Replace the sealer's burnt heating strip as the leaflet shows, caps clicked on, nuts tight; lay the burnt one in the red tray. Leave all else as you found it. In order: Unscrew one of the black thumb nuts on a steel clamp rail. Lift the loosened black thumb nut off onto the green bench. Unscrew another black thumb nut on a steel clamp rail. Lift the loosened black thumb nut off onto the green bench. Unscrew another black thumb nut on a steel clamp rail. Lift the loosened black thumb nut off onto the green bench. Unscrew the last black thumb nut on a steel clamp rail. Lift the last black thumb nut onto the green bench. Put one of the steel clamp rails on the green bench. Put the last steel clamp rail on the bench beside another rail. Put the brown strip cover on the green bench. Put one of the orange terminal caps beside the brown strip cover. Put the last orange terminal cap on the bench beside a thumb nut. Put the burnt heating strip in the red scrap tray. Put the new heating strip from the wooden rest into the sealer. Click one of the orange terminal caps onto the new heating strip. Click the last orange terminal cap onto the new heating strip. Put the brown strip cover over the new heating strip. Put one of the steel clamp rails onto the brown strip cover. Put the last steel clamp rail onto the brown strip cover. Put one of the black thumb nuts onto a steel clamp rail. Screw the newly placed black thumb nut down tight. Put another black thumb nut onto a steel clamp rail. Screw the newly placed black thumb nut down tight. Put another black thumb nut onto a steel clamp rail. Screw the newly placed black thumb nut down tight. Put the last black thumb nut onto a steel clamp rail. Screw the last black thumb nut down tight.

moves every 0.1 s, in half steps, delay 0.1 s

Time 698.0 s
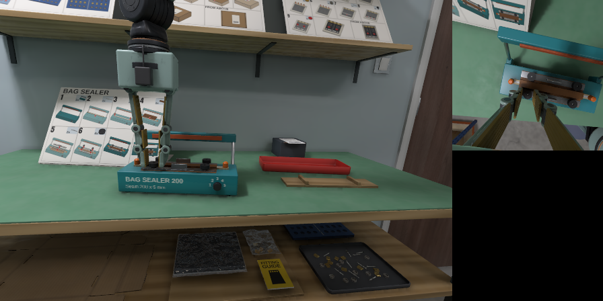C513 R451531380500600500599500515031e527365340

R500500500500420500500
R500500500500420500500
R500500500500422500500
R500500500500422500500
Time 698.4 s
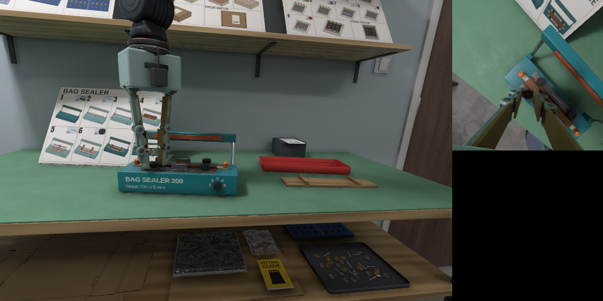C513 R451531380500600500573500569031e527365340

R500500500500420500500
R500500500500420500500
R500500500500422500500
R500500500500422500500
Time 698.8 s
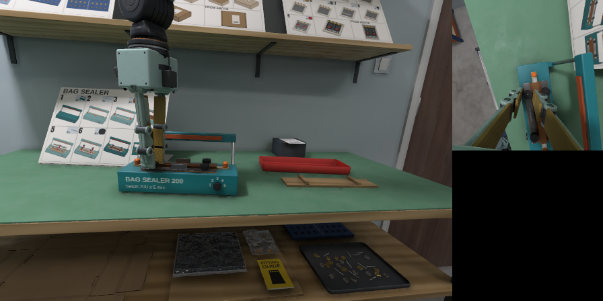C513 R451531380500600500521500598031e527365340

R500500500500420500500
R500500500500420500500
R500500500500422500500
R500500500500422500500
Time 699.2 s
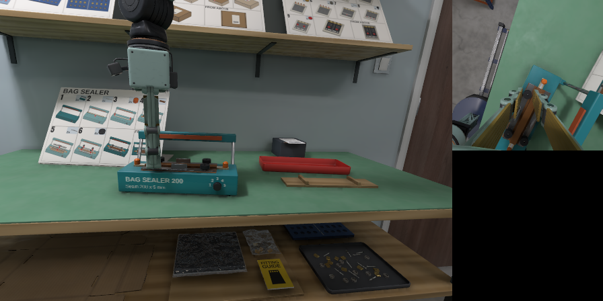C513 R451531380500600500462500592031e527366340

R500500500500420500500
R500500500500420500500
R500500500500420500500
R500500500499422502500
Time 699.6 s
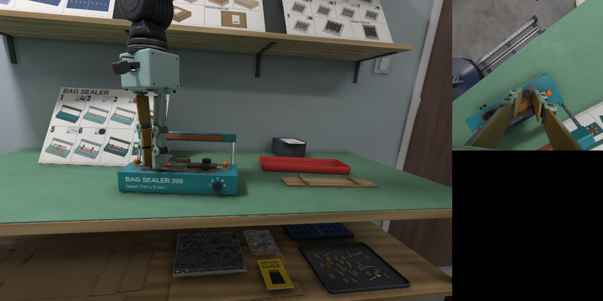C513 R451531380500600500416500555031e527366340

R500500500499422502500
R502500501500426500500
R500500500500454500500
R500500500500484500500
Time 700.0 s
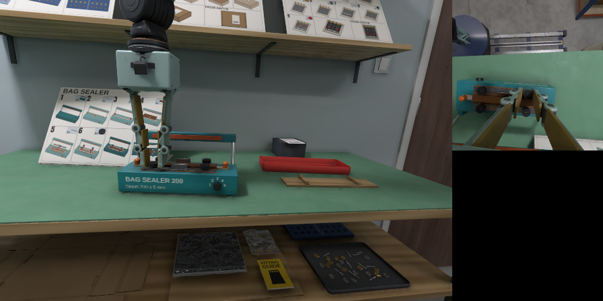C513 R451531380500600500400500499031e527365340

hold
hold
R500500500500502500487
hold
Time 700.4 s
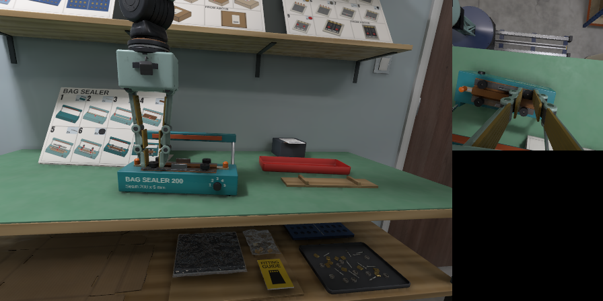C513 R451531380500600500400500492031e527365340

hold
hold
R500500500500506500500
R500500500500534500493
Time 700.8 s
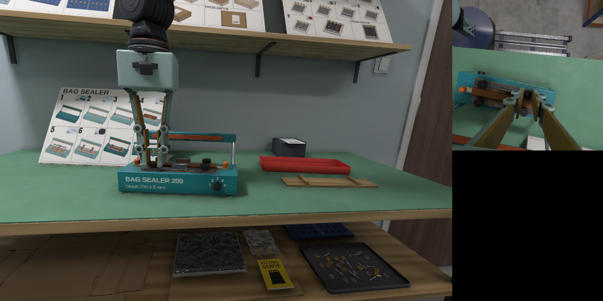C513 R451531380500600500400500493023e527365340

R500500500500562500504
R500500500500576500500
R500500500500580500500
R500500500500580500500
